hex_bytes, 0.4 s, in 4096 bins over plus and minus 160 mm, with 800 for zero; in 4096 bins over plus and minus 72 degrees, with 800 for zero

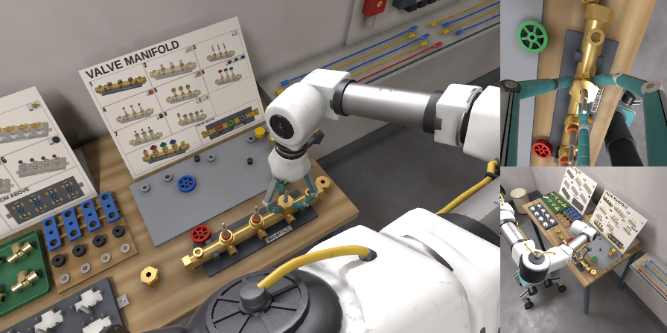R 58 702 403, 0 100 0, 22 0 -98, 30, tips 0 -21 198, 19 11 199, -19 11 199. Base. Camera 769, -3 81 59, 100 3 0

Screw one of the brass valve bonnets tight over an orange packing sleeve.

8067FB7FE8027FECFCE90800800800800800800800800800800800800
